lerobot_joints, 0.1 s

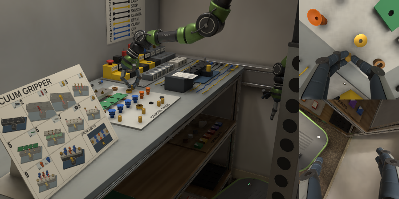R joints 14 -34 74 14 -48 16, 147 -235 720, 44 -24 -87, 64 -60 49, 126, tips 0 -75 146, 12 74 147, -12 74 147. L joints 16 18 62 -29 -54 -128, 577 401 895, -3 -5 -100, 55 83 -6, 5, tips 0 12 145, 12 -10 146, -12 -11 147. Torso joints 823. Base. Camera -642 1526 1440, 65 -67 -35, -71 -70 1
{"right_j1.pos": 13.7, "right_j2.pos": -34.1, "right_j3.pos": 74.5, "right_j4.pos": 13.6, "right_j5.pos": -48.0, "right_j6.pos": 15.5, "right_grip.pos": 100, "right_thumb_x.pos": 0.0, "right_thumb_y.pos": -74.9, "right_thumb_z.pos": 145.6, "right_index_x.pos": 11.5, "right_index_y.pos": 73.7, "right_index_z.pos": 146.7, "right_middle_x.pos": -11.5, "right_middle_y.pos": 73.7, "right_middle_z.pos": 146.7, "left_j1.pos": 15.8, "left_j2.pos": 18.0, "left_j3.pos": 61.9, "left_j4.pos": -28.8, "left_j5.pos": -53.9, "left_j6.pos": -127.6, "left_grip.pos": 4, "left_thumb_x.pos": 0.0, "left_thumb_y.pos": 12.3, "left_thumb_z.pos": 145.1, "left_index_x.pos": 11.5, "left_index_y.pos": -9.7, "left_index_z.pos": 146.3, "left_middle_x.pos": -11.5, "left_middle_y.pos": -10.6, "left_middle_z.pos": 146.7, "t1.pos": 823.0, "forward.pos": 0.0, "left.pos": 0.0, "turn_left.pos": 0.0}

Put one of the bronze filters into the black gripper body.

{"right_j1.pos": 13.9, "right_j2.pos": -34.1, "right_j3.pos": 74.4, "right_j4.pos": 13.6, "right_j5.pos": -48.1, "right_j6.pos": 15.3, "right_grip.pos": 100, "right_thumb_x.pos": 0.0, "right_thumb_y.pos": -74.8, "right_thumb_z.pos": 145.6, "right_index_x.pos": 11.5, "right_index_y.pos": 73.6, "right_index_z.pos": 146.8, "right_middle_x.pos": -11.5, "right_middle_y.pos": 73.6, "right_middle_z.pos": 146.8, "left_j1.pos": 15.7, "left_j2.pos": 16.7, "left_j3.pos": 68.6, "left_j4.pos": -27.1, "left_j5.pos": -58.6, "left_j6.pos": -130.8, "left_grip.pos": 0, "left_thumb_x.pos": 0.0, "left_thumb_y.pos": 6.7, "left_thumb_z.pos": 143.2, "left_index_x.pos": 11.5, "left_index_y.pos": -5.7, "left_index_z.pos": 144.9, "left_middle_x.pos": -11.5, "left_middle_y.pos": -5.5, "left_middle_z.pos": 144.7, "t1.pos": 823.0, "forward.pos": 0.1, "left.pos": 0.1, "turn_left.pos": 0.0}
